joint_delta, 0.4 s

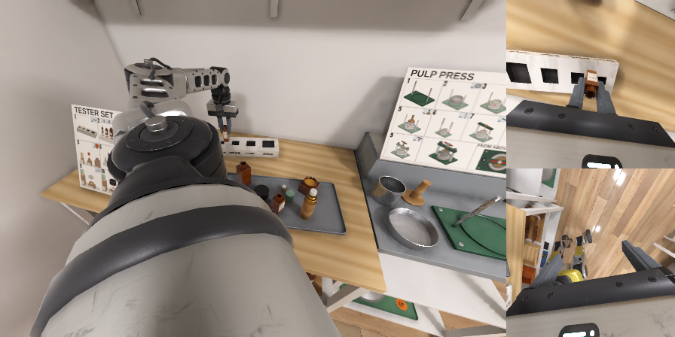R joints -3 122 31 125 -50 91 -135, 293 -278 362, 0 0 -100, 0 -100 0, 110. L joints 93 100 -106 57 97 -79 14, 209 727 121, 0 -1 -100, -84 54 -1, 21. Torso joints 476. Base. Head 68 43. Camera 71 77 514, 27 67 -69, 93 -38 0

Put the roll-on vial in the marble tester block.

L482446449344578522464479 B500500500 E500500
